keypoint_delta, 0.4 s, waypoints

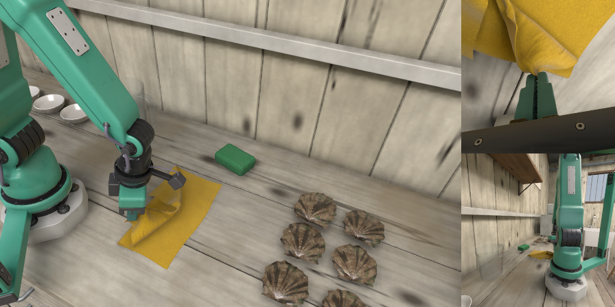R -198 555 443, -20 98 4, 17 7 -98, 2. Camera 607, 2 65 76, 100 -3 0

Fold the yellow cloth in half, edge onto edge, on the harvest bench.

R515489462518506491550505499
